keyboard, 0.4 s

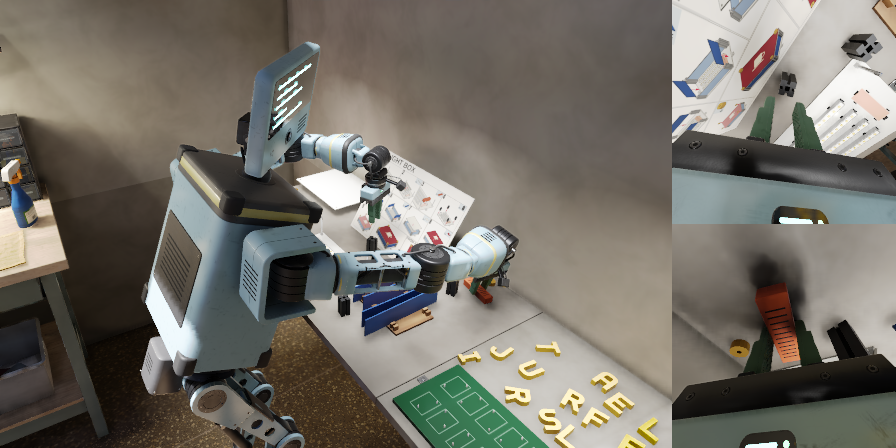R 441 964 1231, -10 97 24, -92 0 -40, 28. L 133 843 1451, 2 100 1, -58 2 -81, 24. Base. Camera 1842, 0 51 86, 100 -1 0

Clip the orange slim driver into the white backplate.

R> r13 x27
